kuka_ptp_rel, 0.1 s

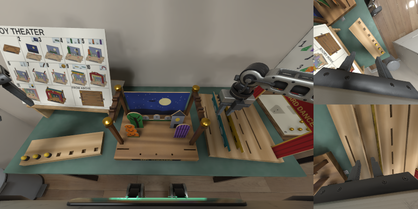R joints 72 63 -89 104 -102 77 48, 412 -306 88, -1 0 -100, -10 -100 0, 30. L joints 103 93 -85 127 -79 105 -99, 290 375 284, 0 0 -100, -71 70 0, 60. Torso joints 421. Base. Head 0 52. Camera 115 0 527, 61 0 -79, 0 -100 0

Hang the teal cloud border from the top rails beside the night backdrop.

R: PTP_REL {A1 -0.19, A2 -0.12, A3 -0.09, A4 -0.02, A5 -0.19, A6 -0.20, A7 0.15}
